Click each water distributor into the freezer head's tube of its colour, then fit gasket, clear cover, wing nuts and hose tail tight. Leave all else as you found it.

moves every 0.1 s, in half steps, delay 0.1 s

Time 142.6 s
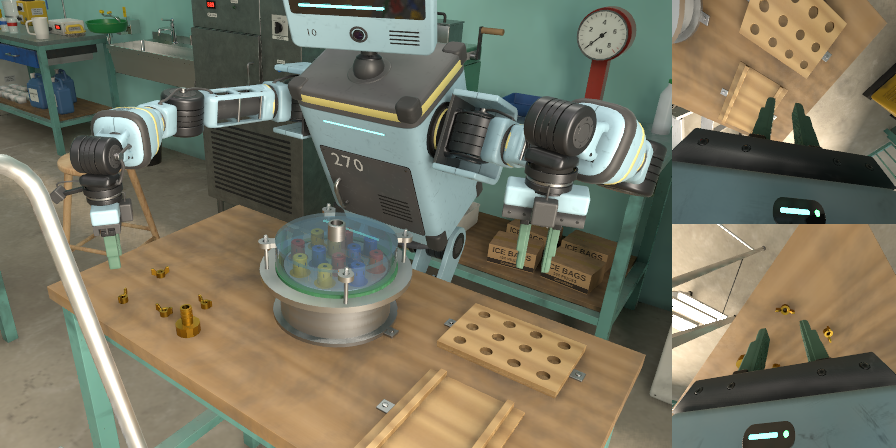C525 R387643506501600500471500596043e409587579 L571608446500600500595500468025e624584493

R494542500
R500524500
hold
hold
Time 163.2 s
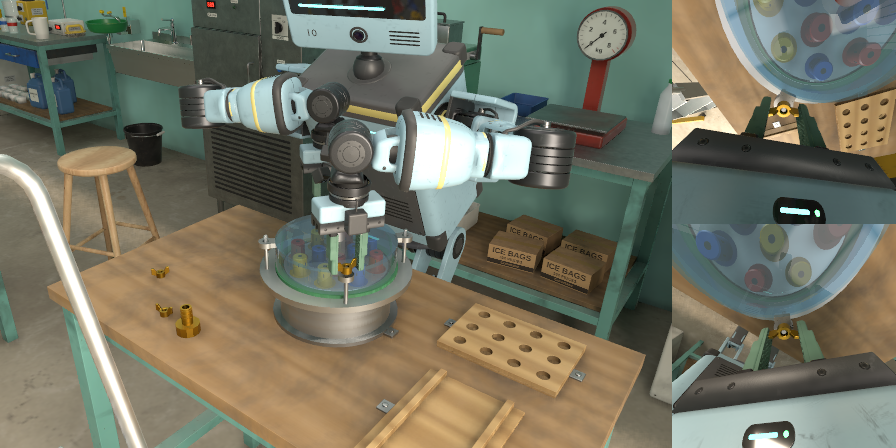C525 R492624535500600500401500488036e423580568 L501624469500600500597500526036e578575476

R498500499502608501500 L497500497497590501500e500502500
R498500499502608501500 L497500497497590501500
R498500499500608500500 L497500497497590501500
R498500499502608501500 L497500497499590502500
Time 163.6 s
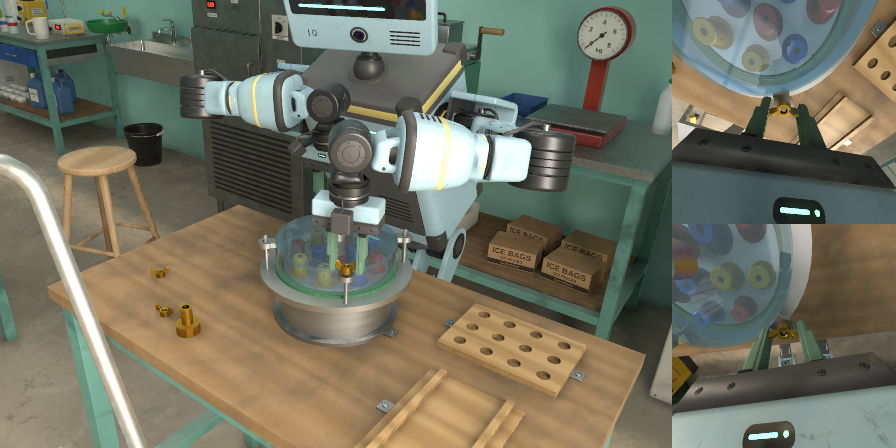C525 R492624535500600500422501563036e423575569 L502624469500600500592500461036e578576476

R498500499502610501500e502474507 L494500498499590504500e501504498
R498500499502610501500 L494500498497590503500
R498500499502608501500 L494500498499590504500
R497500501502608501500 L494500498499590502500
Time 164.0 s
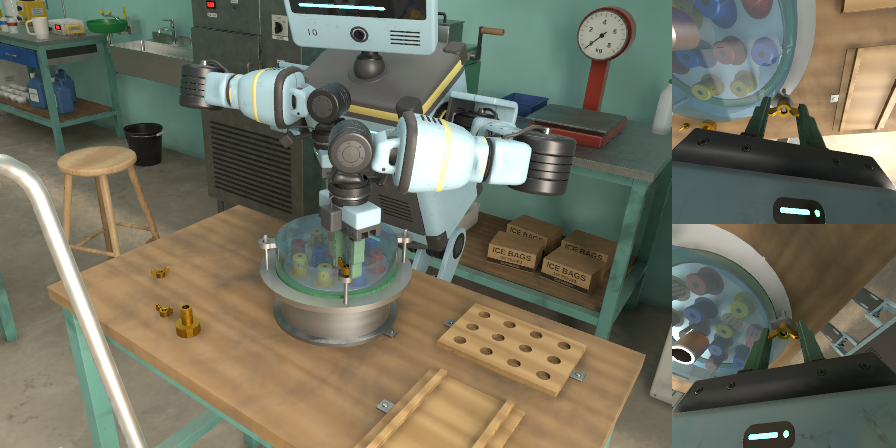C525 R492624535500600499492501600036e424570570 L502624469500600500549500413036e578577476

R497500501503608499500e506472506 L494500500499590502500e501502498
R497500501503608499500 L494500500499590504500
R497500501503608499500 L494500500499590504500
R497500501503608499500 L494500500499590502500
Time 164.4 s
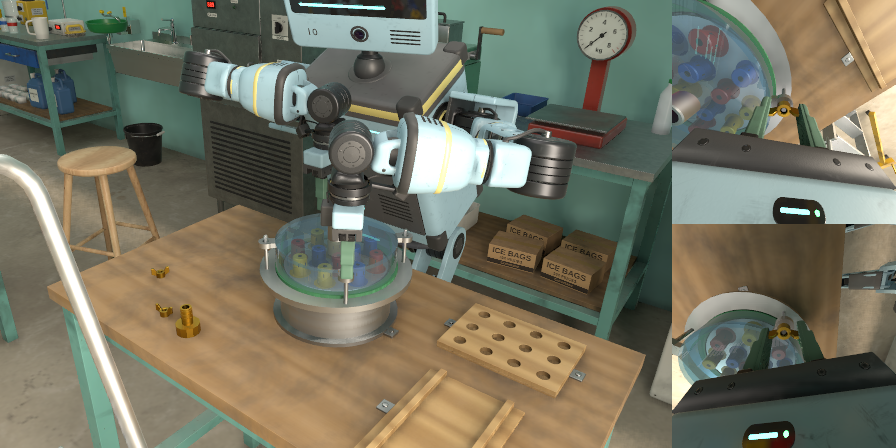C525 R492624535500600499566501575036e425565571 L502624469500600500485500401036e578578476

R497500501503608499500e507468511 L494500500499590502500
R497500501501608498500 L493502502499590502500e498502499
R497500501501608498500 L495502503499590502500
R497500501501610498500 L495502503499592502500
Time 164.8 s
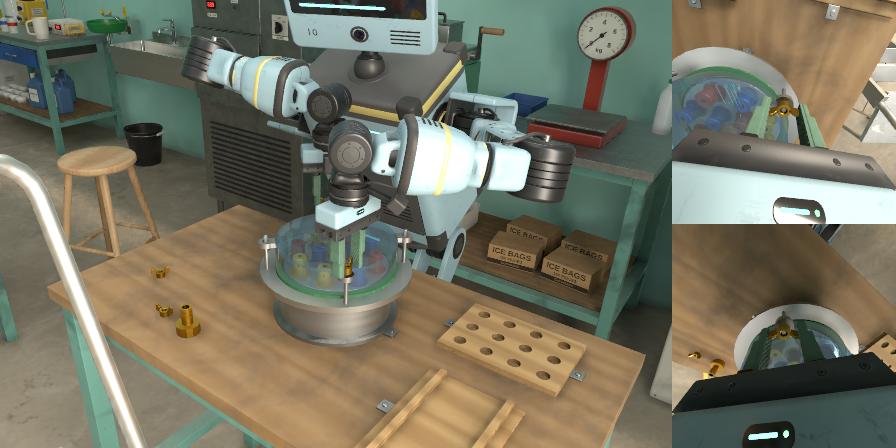C525 R492624535500600499600500505036e426558573 L502624468501600500427501431036e578580475

R497500501501610498500 L495502503499592502500
R497500501501608498500 L495502503499590504500
R498502499501608498500 L495502503499590504500e500500500
R498502499501608498500 L497502503499590504500
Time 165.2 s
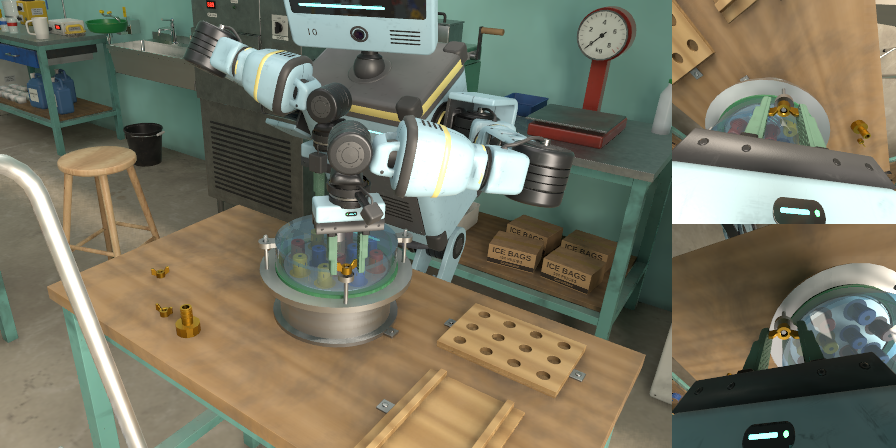C525 R492624535500600500572500431036e429551575 L502624468501600500400501491036e577581475

R498502499500608500500 L497502503499590504500
R498502499500608500500e526460517 L497502503499590502500
R498502499500608500500 L497502503499590502500
R498502499500602500515 L497502503499584502515
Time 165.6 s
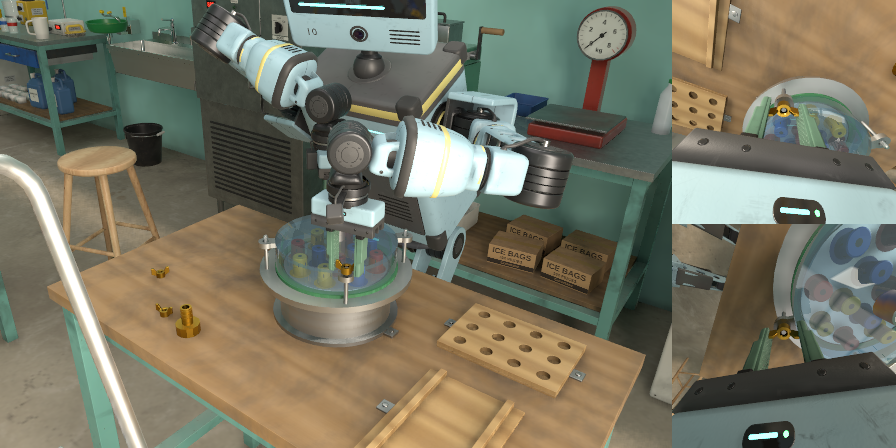C525 R492624535500600500500500400036e434544578 L501624468500600500416501554036e577582475

R498500499500564500500 L499502504499554502500
hold
R500500500500504500500 L500500500500504500500
hold
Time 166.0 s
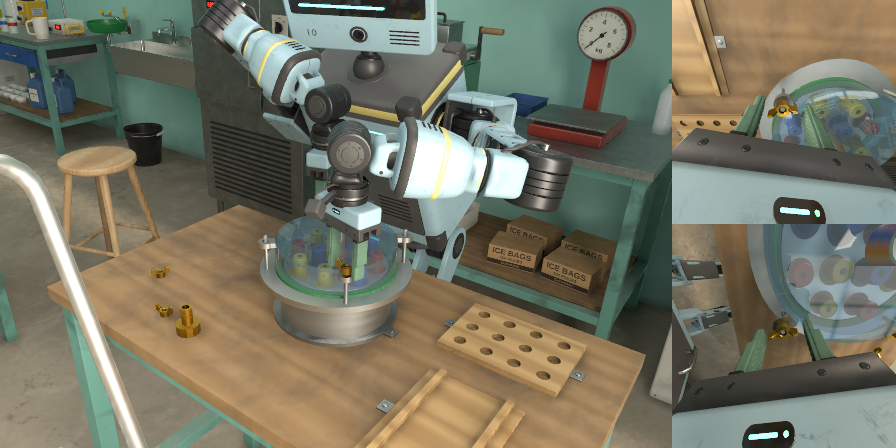C525 R492624535500600500463500407051e438539580 L501624469500600500437500578051e577583475

hold
hold
R502500501500454500500 L500500500502462501500e504492501
R502500501500408500500 L501500498502426501500
R499500497500390500500 L501498498500412500500
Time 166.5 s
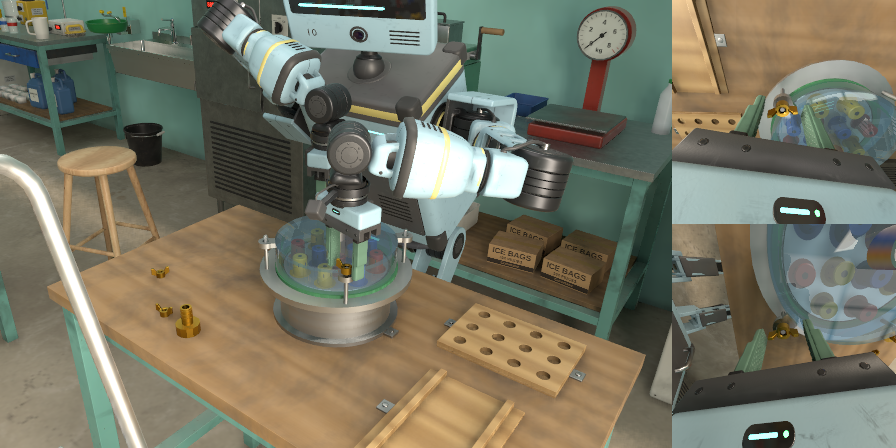C525 R492624536500600500474500403051e437540580 L501624469500600500430500571051e577582475

R499500497498390499500 L500500500500412500500
R500500500498390499500 L500500500502412501500
R501500503499390502500 L500500500502412501500e504492501
R502500501499390502500 L500500500500412500500
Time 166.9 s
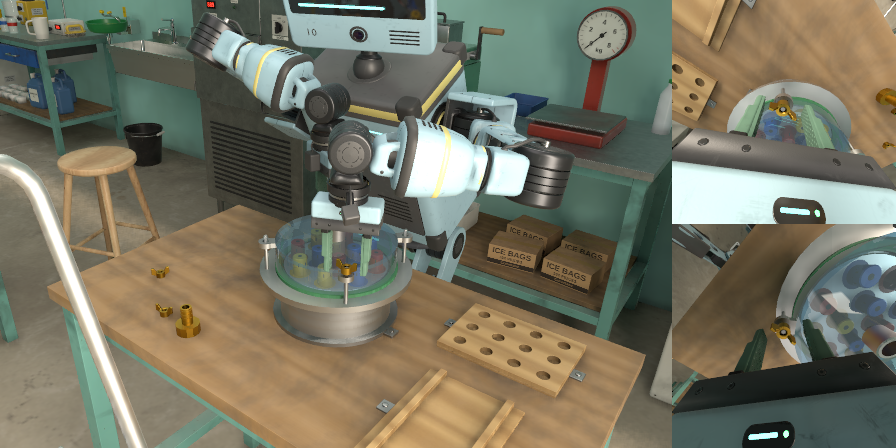C525 R492624535501600500553499415051e430549576 L501624469500600500401500513051e578582475

R500500500500392500500e487530489 L500498500500412500500
R500500500500392500500 L500500500503410499500
R500500500500390500500 L498500499502410501500
R500502500500390500500 L500502500502412501500
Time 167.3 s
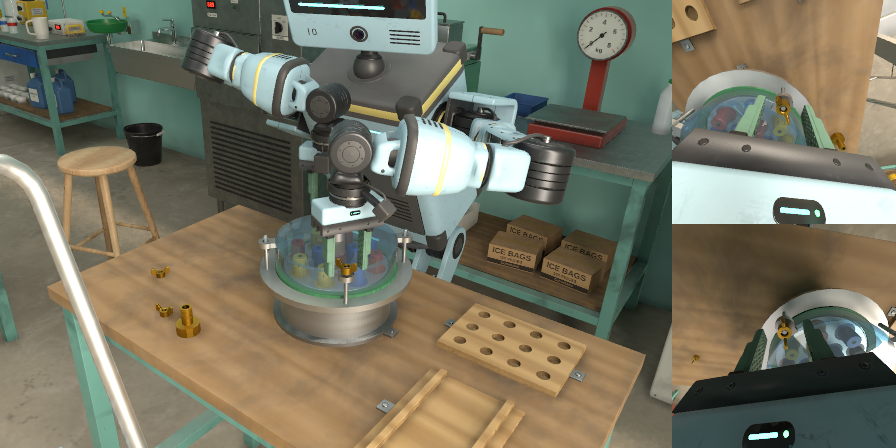C525 R492624535500600500598500480051e427556574 L501624469500600500414500449051e578580475

R500500500498390499500 L500500500500412500500e504492501
R502500501500390500500 L500498500501412498500
R500500500500390500500e496524492 L500498500503412499500
R500500500500390500500 L500500500502412501500
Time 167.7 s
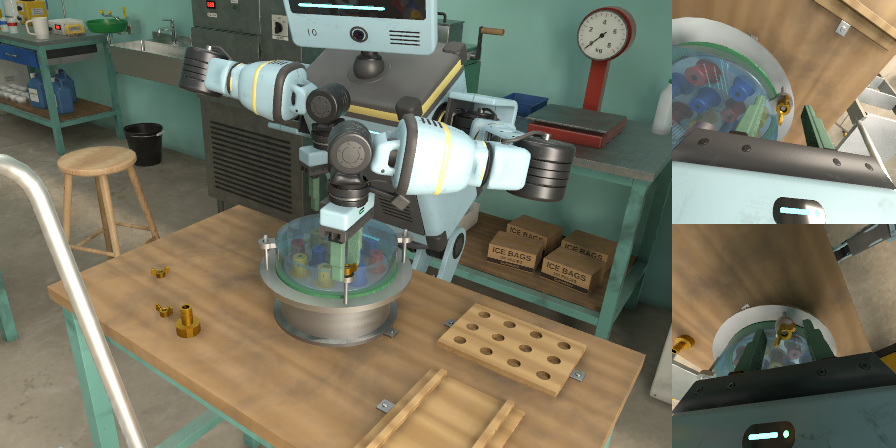C525 R492624535500600500581500558051e425564572 L501624469500600500463500407051e578579475

R500500500498390499500 L501500498500412500500e504492501
R502500501500390500500 L500498500500412500500
R500500500500390500500 L500500500500410500500
R500500500500390500500 L500502500502410501500
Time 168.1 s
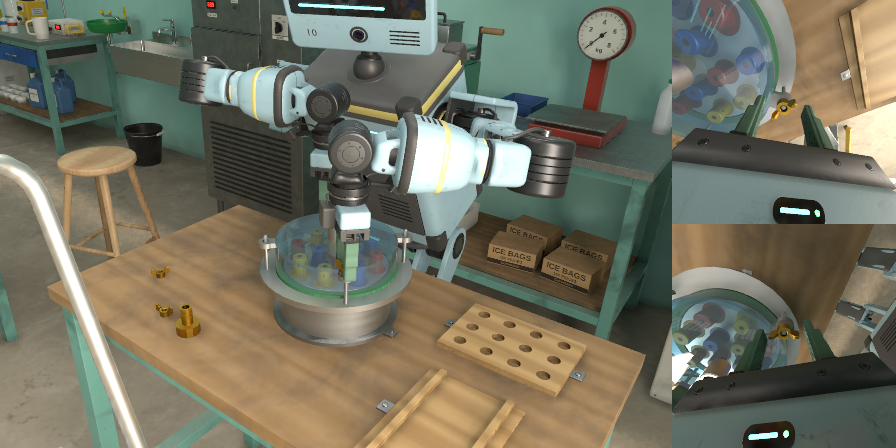C525 R492624535500600500513500599051e424569570 L501624468499600500527500404051e578578476

R500500500500390500500e498520493 L500500500502412501500e498490499
R502500501500390500500 L500500500501412498500
R502500501498390499500 L500500500501412498500
R500502500498392499500 L500500500502412501500
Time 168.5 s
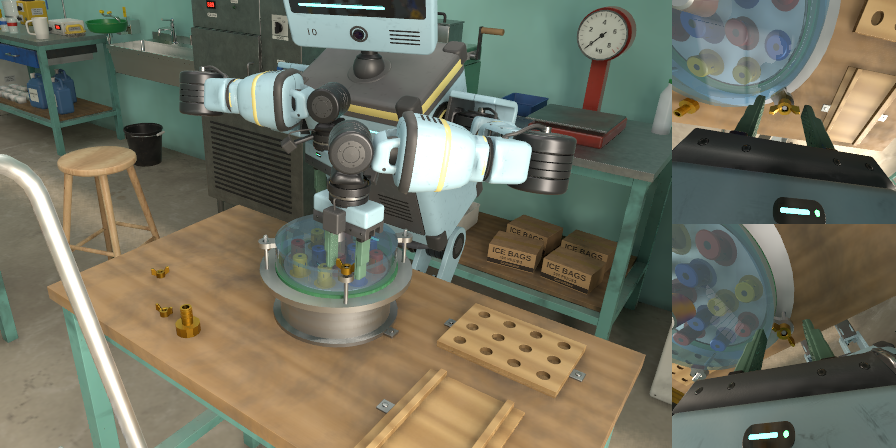C525 R492624535500600500436500577051e424574569 L501624468500600500581500441051e578576476

R500500500500392500500 L500498500502412501500
R502500501500390500500e501512496 L500500500500410500500e501488503
R500500500500396500500 L500500500500416500500
R500498500500436500500 L500500500500448500500
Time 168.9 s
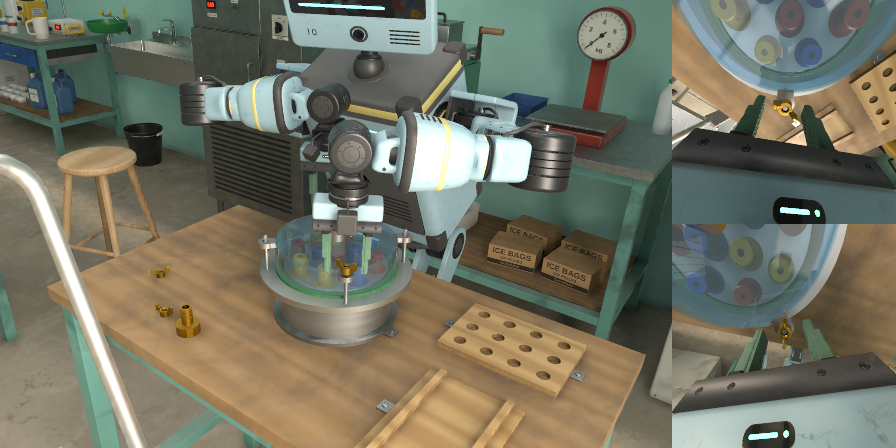C525 R492624535500600500400500506051e424579568 L501624468499600500600501503051e578575476

R500500500500476500500
hold
R500500500500500500460 L500500500500500500460
R500500500500502500460 L500500500500500500460
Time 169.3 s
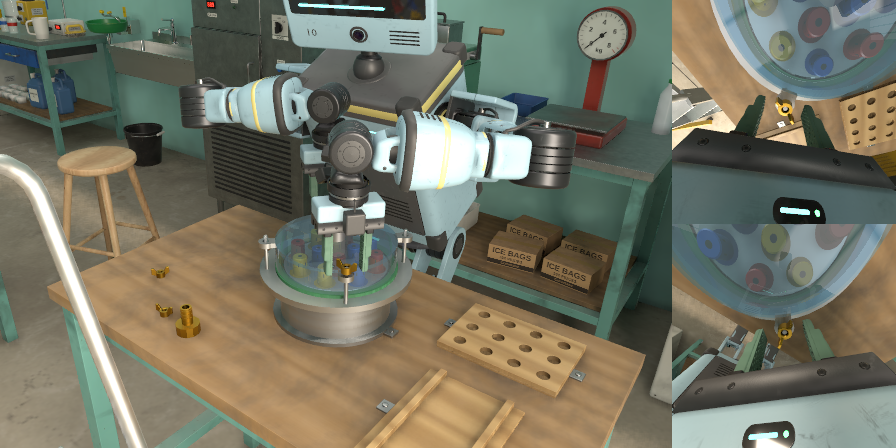C525 R492624535500600500403500477051e424580567 L501624468499600499597501526051e578575476

R500500500500502500460 L500500500500500500460
R500500500500500500472 L500500500500500500472
hold
hold
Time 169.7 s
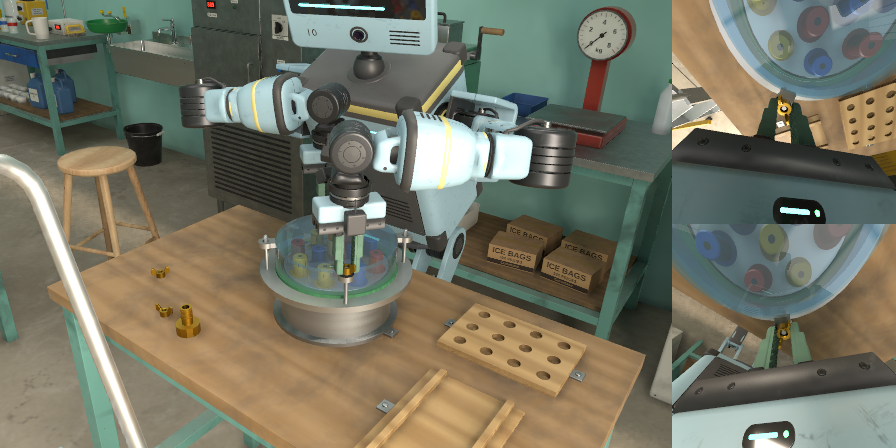C525 R492624535500600500403500478018e424580568 L502624468500600500596500527018e579575476

R502500501500508500500 L498500499500508500500
R502500501500546500500 L496500499500540500500
R502500501500586500500 L496500499499574502500
R502500501500606500500 L498500499499590502500
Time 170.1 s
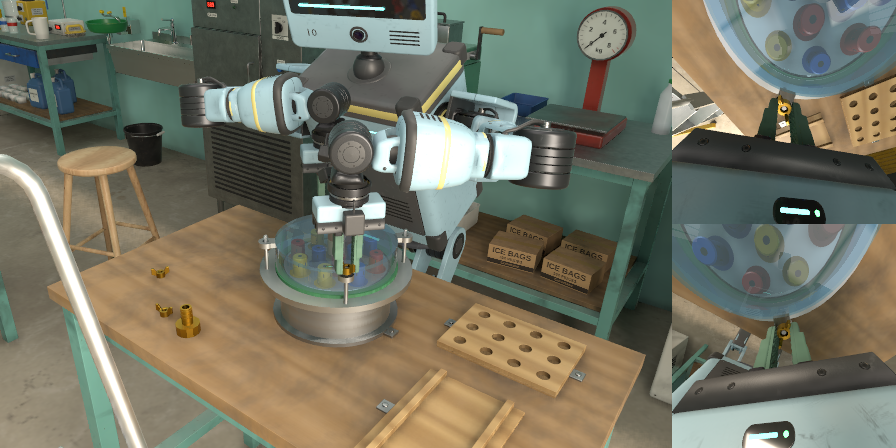C525 R492624535500600500400500491017e424579568 L502624468500600500599500515017e578575476

R502500501500610500500 L498500499499594502500e498504499
R502500501500612500500 L498500499499594502500
R502500501500610500500e500474506 L498500499499594502500
R502500501500610500500 L498500499499594502500
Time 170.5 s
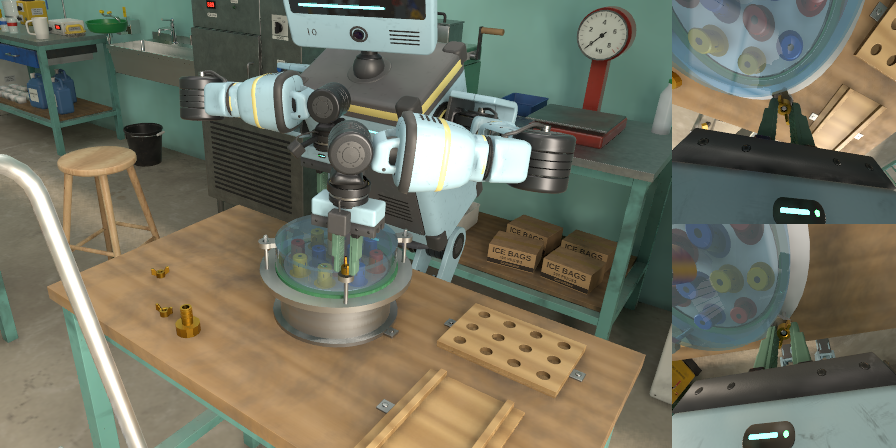C525 R492624535500600500425500566017e424575568 L501624468500600500586500450017e578576476

R500500500500610500500 L498500499499592502500
R500500500501610498500 L498500499499592502500e501502498
R500500500501610498500e501472509 L498500499497594501500
R500500500502610501500 L498500499497594501500
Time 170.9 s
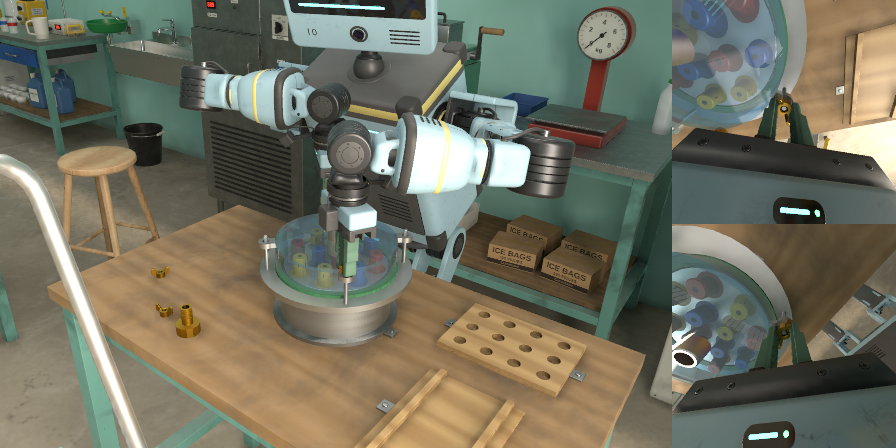C525 R492624535500600499496501600017e424571570 L501624469500600500534500406017e578578476

R502500501502610501500 L499500497499592502500
R502500501500610500500 L499500497499592502500
R500500500500610500500 L499500497499592502500
R500500500501610498500e507466511 L499500497497594501500e501500498
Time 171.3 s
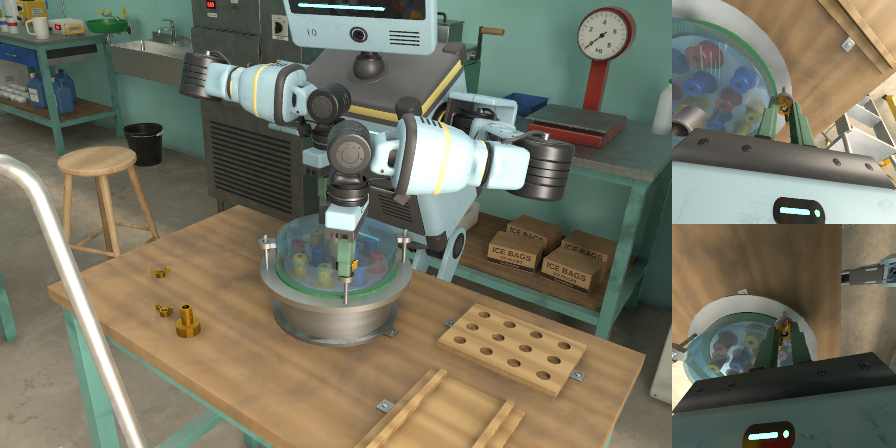C525 R492624535500600499570501571017e425565571 L501624469500600500466500406017e578579475

R500500500501610498500 L499500497497594501500
R500500500503610499500 L499500497497592501500
R500500500503610499500 L499500497499592502500
R502500501500610500500 L499500496499592502500
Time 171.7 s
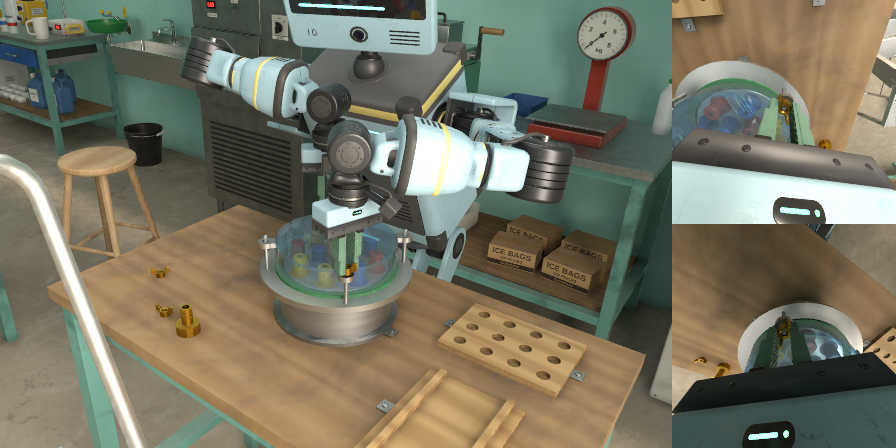C525 R492624535500600499600500497017e427558573 L501624469500600500414500449017e578580475

R500500500500610500500 L499500496499594502500e500500500
R500500500501610498500 L497500495497594503500
R500500500501610498500e521462513 L497500497497592503500
R500500500501610498500 L497500497499592502500
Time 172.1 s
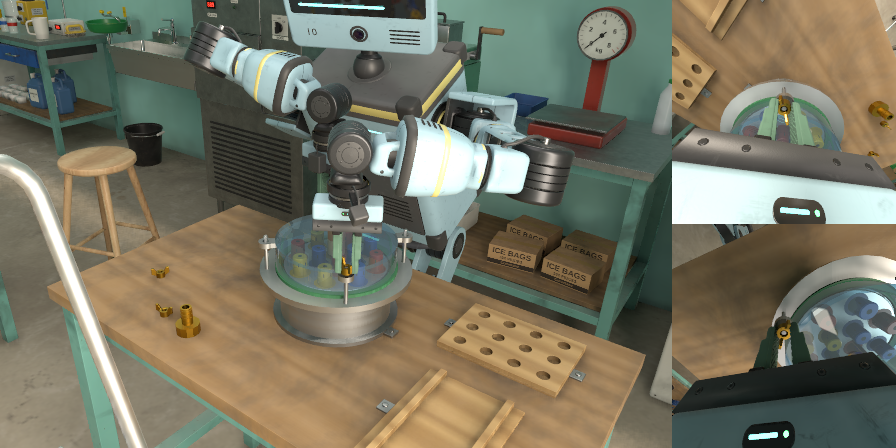C525 R492624535500600499566500425017e430551575 L501624469500600500401500516017e578581475

R501500498501610498500 L497500497499592502500
R501500498501610498500 L497500497497592501500e498504499
R501500498500602500534 L497500497497588501534
R501500498500564500500 L497500497499556502500
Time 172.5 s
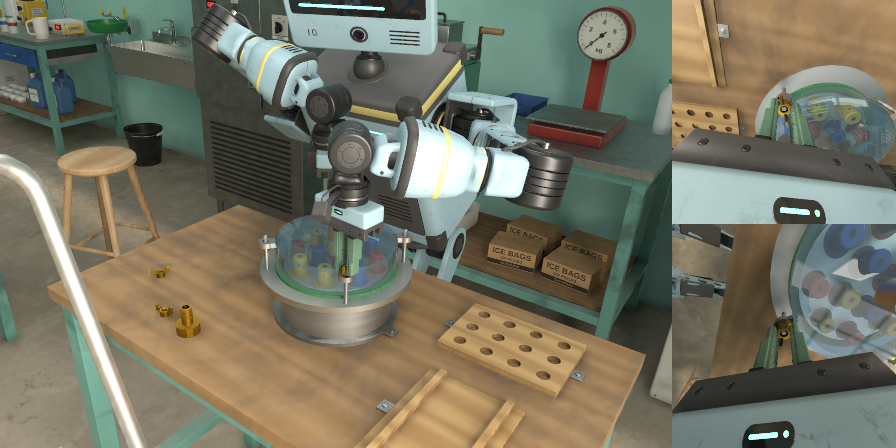C525 R492624535500600500490500400017e435543579 L502624469500600500434500575017e577583475

hold
hold
R500500500500500500500
hold
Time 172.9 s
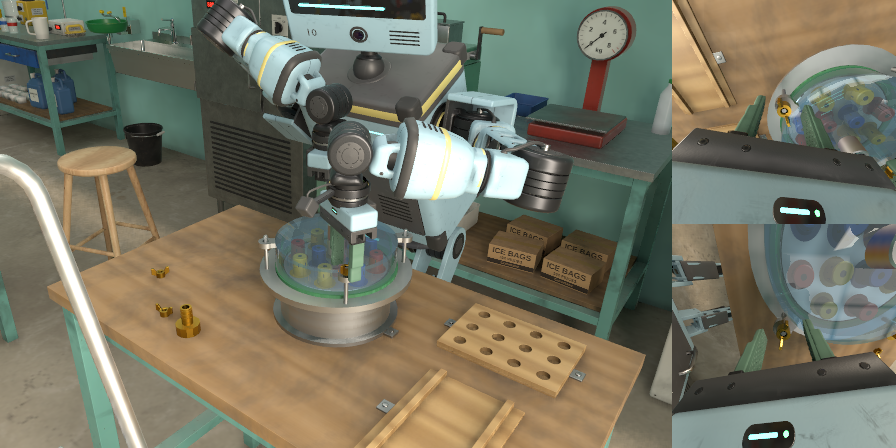C525 R492624535500600500463500407051e437540580 L501624468500600500454500589051e577583475

R500500500
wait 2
R500500500500456500500 L500500500500468500500
R500500500500412500500 L500500500500434500500e504492501
R500500500500396500500 L500502500500422500500
